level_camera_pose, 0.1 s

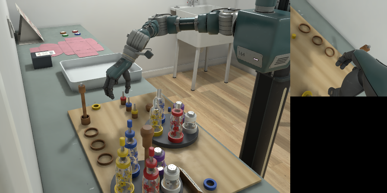R -103 485 951, 1 100 0, -81 1 -58, 56, tips 15 11 125, 24 82 125, 6 82 125, -10 40 66, -21 39 60. Base. Camera 621, 0 47 88, 100 0 0
R474621488501600500419501442056t500500500i500500500m500500500r500500500l500500500 B500500500

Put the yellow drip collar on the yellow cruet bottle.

R465626495500600500419500442056
